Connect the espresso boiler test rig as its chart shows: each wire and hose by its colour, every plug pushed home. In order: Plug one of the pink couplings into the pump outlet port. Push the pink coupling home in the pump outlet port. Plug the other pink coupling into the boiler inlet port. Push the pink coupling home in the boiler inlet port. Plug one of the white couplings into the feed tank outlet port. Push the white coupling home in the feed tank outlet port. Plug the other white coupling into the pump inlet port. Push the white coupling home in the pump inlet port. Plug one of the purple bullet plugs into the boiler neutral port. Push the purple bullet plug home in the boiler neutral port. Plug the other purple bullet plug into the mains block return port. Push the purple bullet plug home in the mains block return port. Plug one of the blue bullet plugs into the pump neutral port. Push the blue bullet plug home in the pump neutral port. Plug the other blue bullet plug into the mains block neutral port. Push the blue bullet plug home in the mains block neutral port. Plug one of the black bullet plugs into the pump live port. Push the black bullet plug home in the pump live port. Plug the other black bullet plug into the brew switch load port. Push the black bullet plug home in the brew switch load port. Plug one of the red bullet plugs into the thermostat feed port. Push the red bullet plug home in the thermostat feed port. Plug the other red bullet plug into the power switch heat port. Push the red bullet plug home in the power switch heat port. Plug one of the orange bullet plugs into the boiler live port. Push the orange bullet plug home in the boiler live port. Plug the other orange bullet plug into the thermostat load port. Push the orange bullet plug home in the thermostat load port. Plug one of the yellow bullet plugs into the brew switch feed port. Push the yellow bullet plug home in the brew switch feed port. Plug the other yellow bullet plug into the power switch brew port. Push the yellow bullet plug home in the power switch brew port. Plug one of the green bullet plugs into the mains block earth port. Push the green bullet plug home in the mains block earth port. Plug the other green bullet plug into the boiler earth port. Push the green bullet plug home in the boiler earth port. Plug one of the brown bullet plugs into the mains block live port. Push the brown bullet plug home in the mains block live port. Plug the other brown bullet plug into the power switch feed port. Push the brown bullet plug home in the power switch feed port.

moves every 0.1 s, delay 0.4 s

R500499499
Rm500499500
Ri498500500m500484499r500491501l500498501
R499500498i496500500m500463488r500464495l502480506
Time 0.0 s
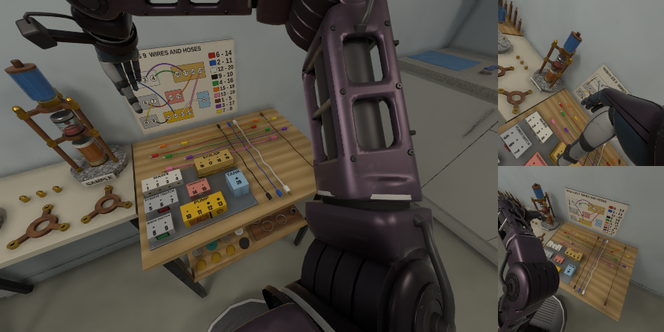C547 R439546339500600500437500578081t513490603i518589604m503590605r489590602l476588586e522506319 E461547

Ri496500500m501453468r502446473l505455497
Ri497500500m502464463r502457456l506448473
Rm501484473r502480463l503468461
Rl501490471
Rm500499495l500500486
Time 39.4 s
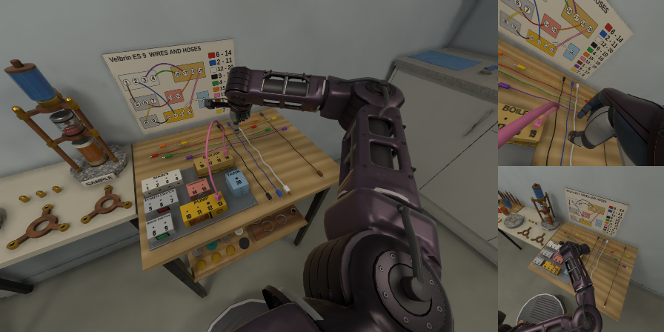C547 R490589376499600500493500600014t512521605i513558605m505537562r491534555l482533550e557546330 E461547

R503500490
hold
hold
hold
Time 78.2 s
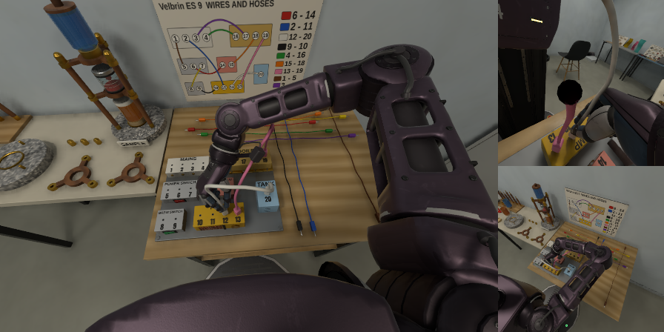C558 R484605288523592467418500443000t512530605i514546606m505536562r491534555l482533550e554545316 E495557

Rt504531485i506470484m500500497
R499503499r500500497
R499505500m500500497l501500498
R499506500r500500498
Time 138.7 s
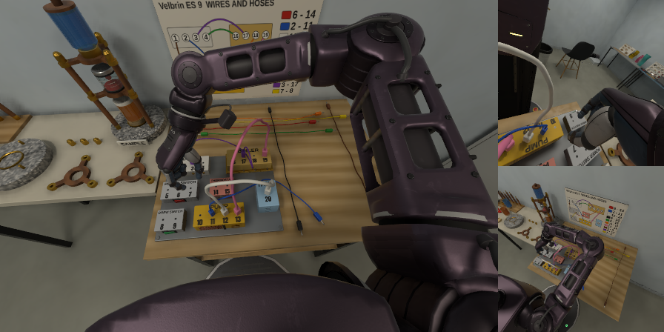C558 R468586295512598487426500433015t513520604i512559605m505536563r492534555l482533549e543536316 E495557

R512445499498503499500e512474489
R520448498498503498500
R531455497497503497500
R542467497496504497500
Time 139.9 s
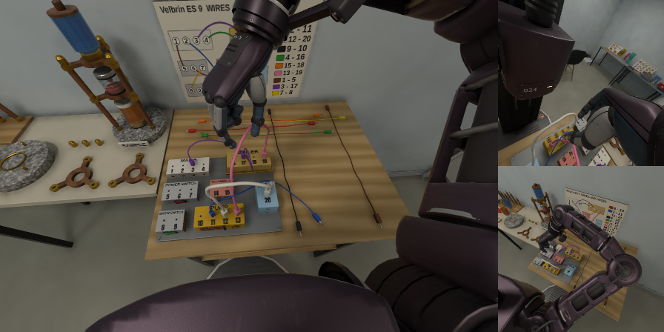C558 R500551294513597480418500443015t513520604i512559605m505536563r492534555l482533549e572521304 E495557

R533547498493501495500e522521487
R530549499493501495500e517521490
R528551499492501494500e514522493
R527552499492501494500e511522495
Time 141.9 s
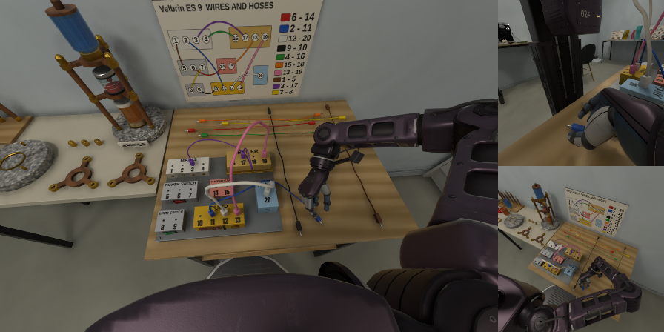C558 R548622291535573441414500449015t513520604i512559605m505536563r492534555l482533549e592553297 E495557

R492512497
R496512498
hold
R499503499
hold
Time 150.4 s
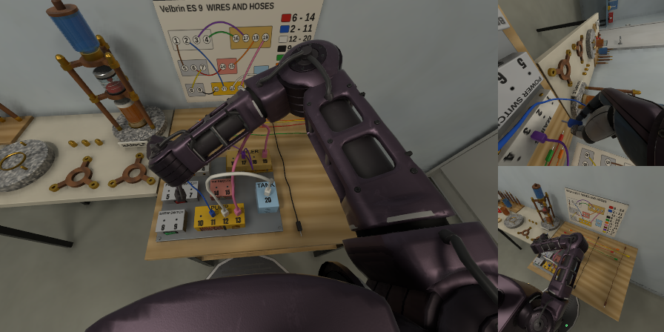C558 R448604326512572568402500518001t513530604i513550605m505538553r491536547l482535543e523546316 E495557

hold
hold
R499503500503500499500e498508499
R498505500505500499500e498512499
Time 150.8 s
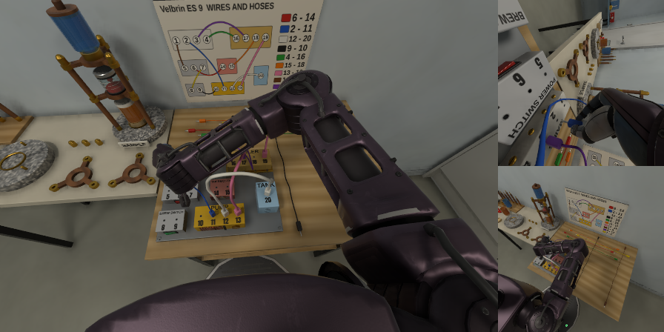C558 R448610326512572568402500517001t513530604i513550605m505538553r491536547l482535543e524554316 E495557

R499506499e497515498
R500505499e501512499
R500504500e503513499
R500503500e503512499
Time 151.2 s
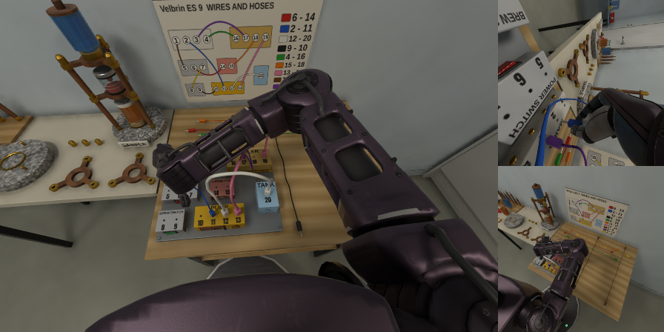C558 R448610326512572568402500517001t513530604i513550605m505538553r491536547l482535543e524555316 E495557

R500503499
R500503499
hold
Rt503514495
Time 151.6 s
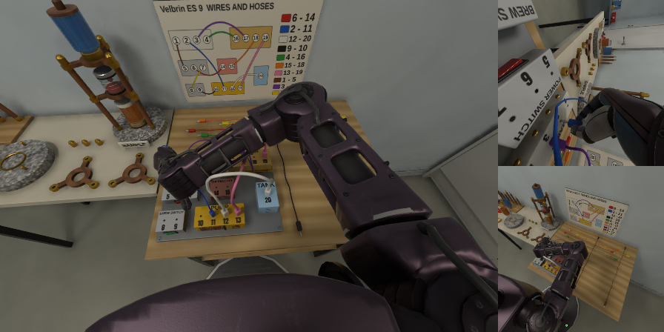C558 R448613326513569571402500517001t513530604i513550605m505538553r491536547l482535543e524560316 E495557

hold
hold
R500501500t504517494i503484494
R500502500
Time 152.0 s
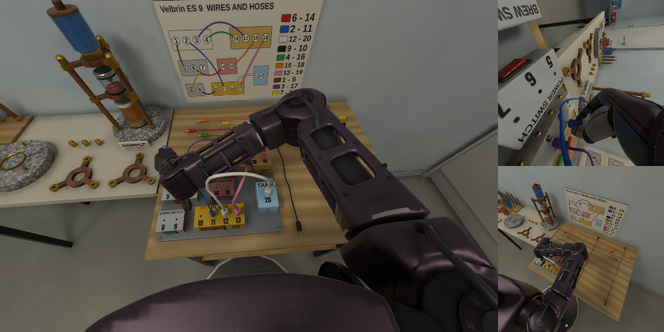C558 R448614326513569571402500517001t512530604i513550605m505538553r491536547l482535543e524562316 E495557

R501504501t504517493i503484493
R501505501i503483493
R501506501
R501506500
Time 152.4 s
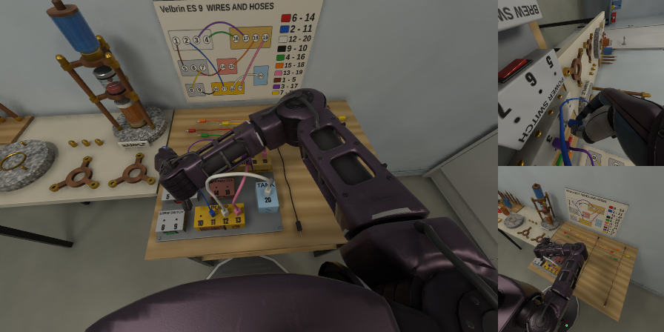C558 R448614326513569571402500517001t513531604i513550605m505538553r491536547l482535543e524562316 E495557

R501505500
hold
hold
hold
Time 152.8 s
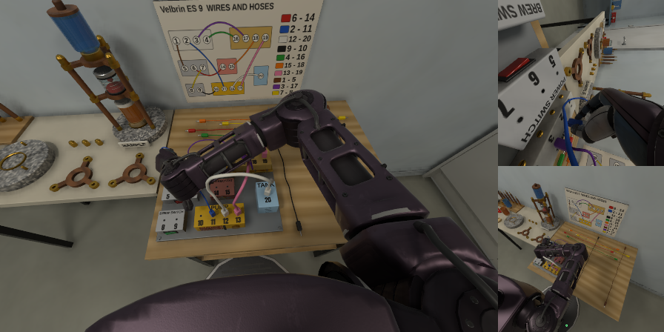C558 R448615326512569571401500517000t513531604i516550605m505538553r491536547l482535543e525563316 E495557

R500503500t502508498i499490497
R500502500t501500500i500499500
R500501500t500498500i500502500
R499500500t501497500i501503500
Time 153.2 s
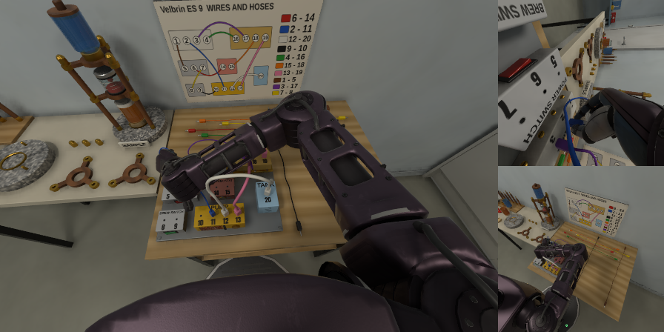C558 R448615326512569572401500517000t512532604i517550605m505538553r491536547l482535543e525564316 E495557

R499498499
R499496498
R499491499i500499500
R499486501t501504501i497496500m500499510r500498508l501497508
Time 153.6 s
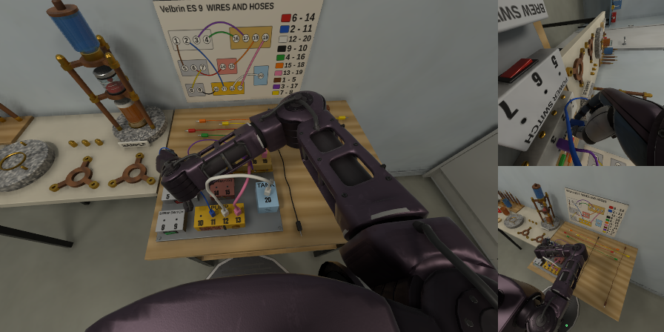C558 R448615326513569571402500517003t512529604i516552606m505538553r491536547l482535543e525564316 E495557

R500486502
R500489501t500505500i498494500
Rt500500499i500493500
Ri501493499r500500501
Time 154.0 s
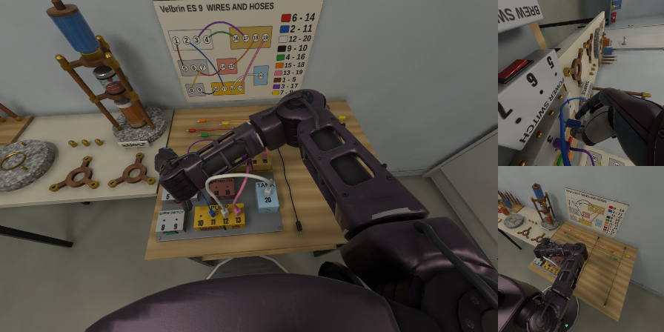C558 R448614326513569571402500517005t512528604i516553606m505538553r491536547l482535543e525563316 E495557

Rt500504499
Rt501513496i502489495m500500498r500500499l500500498
R500502499t502521492i503483491m500500497r500500497
R500504499t502521491i503480490l501500498
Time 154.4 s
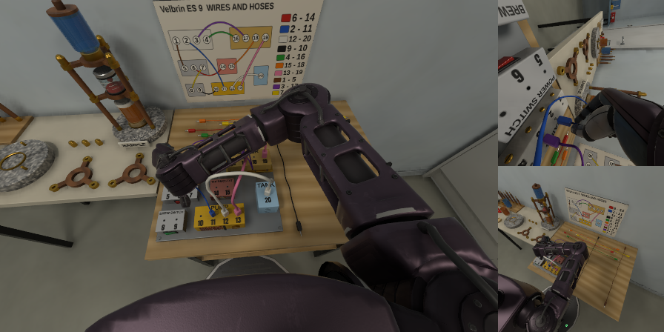C558 R448610326513569571402500517000t513531604i514547606m505537563r491534555l482532550e525560316 E495557

R500505499m500500497r500500498l501500498
R500506499m500500497r500500498l501500498
R501507499r500500498l500500498
R501508500m500500497r500500498l500500498
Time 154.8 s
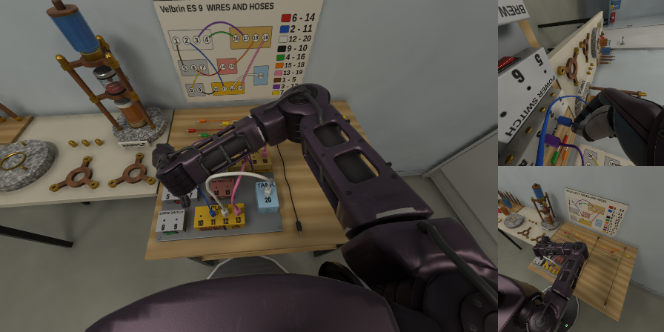C558 R448610326513569571402500517000t513534604i514546605m505537561r491534554l482532549e525560316 E495557

R501509500r500500498l500500498
R501510500m500500497r500500498
R501511500r500501498l500501498
R501511500m500500498r500501498
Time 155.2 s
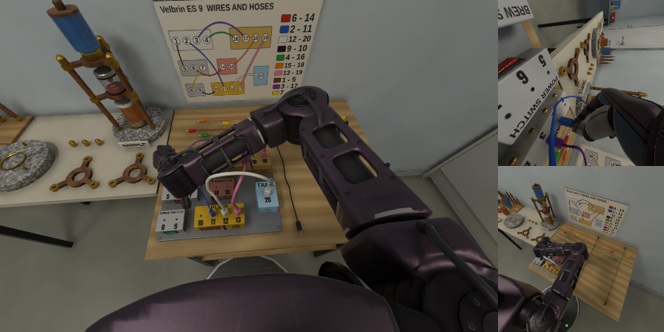C558 R448611326512569572402500517000t512534604i514546606m505537557r492534551l483532546e525561316 E495557

Rm500501498
R501507500r500501499l500501499
hold
hold
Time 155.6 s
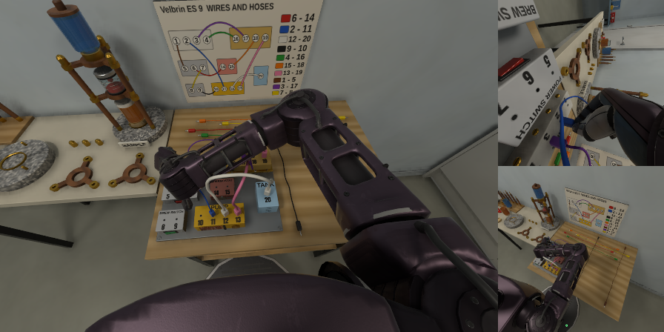C558 R448613326512568572402499517000t511534604i514546606m505537555r492534549l482533545e525563316 E495557

R500503501t504516493i503482491m500500501
R499500501t503506497i501492496m500500502r500500502l500499503
R499499501t502495500i499504499m500500505r500499503l501499506
R499499500t501490501i498508500m500498507r500499507l500499505
R499497500t503489502i499508500m500499504
R499496500i499506501m500500502l500500502
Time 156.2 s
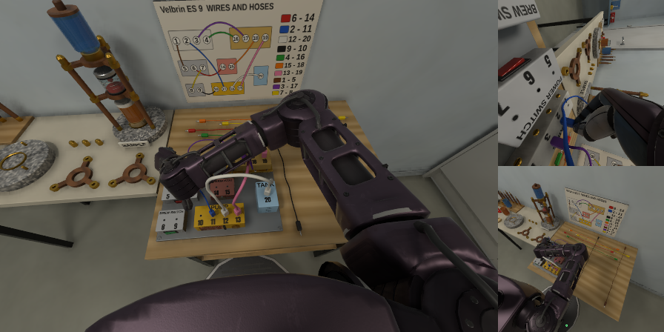C558 R448613326512568572402499517000t511535603i514546605m506538553r492535548l482534543e525563316 E495557

R500496499t501497500i500502500m500500502e498495500
R500496498t499500500r500500501e497494500
R499493493t499501500m500500502e497495500
R497489488t500495500i500505500e496501499
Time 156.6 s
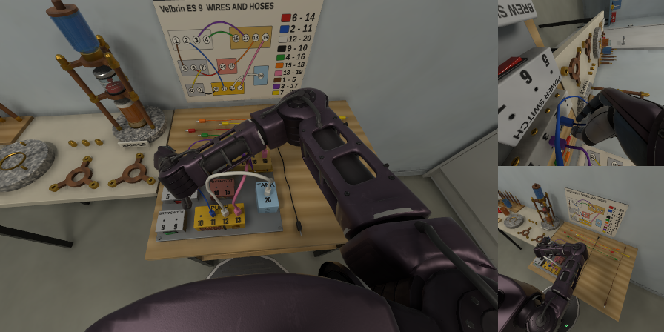C558 R448612326513569571402500517005t512527604i513552605m506536559r492534554l482533548e525562316 E495557

R496486482496500501500t500495500
R496486478490500502500
R496484477486500502500e498487501
R496482478483500503500e500478502
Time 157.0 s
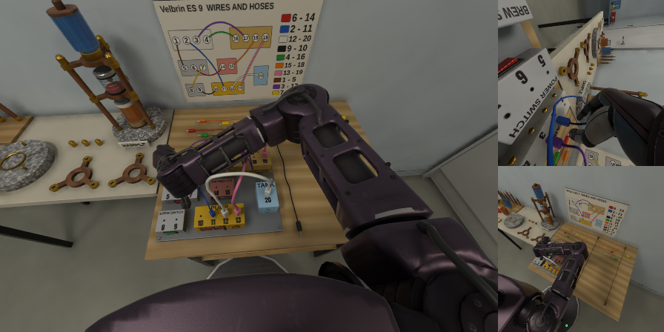C558 R448611326513569571402500517008t513524604i513554605m506536561r492534555l482533550e525560316 E495557

R496479482482500503500e502472502
R497476485481500503500
R498474490481500503500
R498473493481500503500e510465500
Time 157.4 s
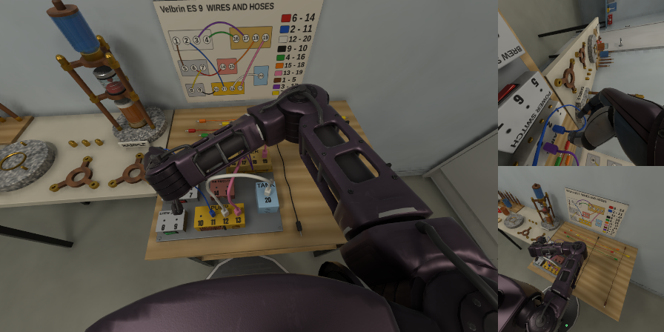C558 R446605318511576564402500517016t512520604i513559605m506537562r492534555l482533550e524559316 E495557

R499472495482501503500e510463499
R500471498484501503500
R508477507492500502500
R518483520501499500500
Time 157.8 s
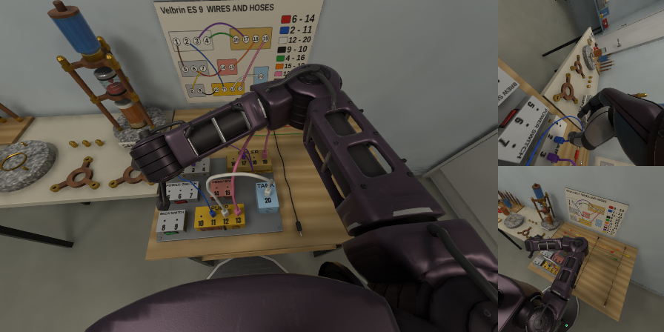C558 R445599312508588546402500517016t512520604i513559605m506537562r492534556l482533550e526551317 E495557

R527486530508499499500
R532484535510499498500
R535483539511499498500
R536483540511499498500
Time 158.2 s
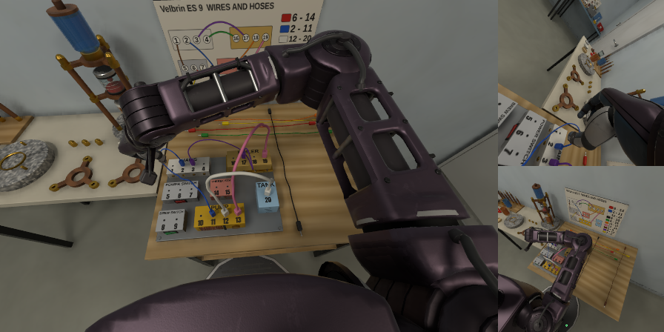C558 R446587310505597525402500518016t512520604i513559605m506537562r492534556l482533550e531540317 E495557

R536483541510499498500
R536483541510498498500
R536483541509498498500
R537485541509498498500
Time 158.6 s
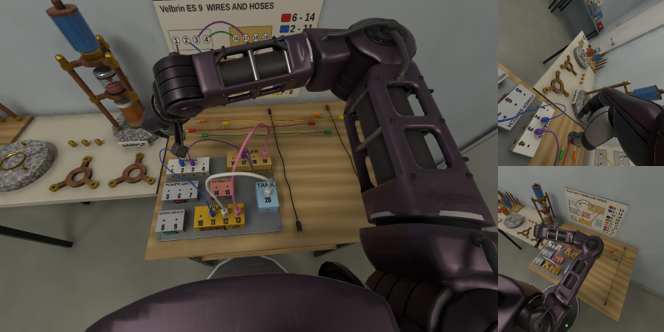C558 R457581324506593536401500516016t512520604i513559605m506537562r492534556l482533550e544537317 E495557

R537490541508497499500
R537497541508497499500
R535511540508497499500
R533524538507497499500
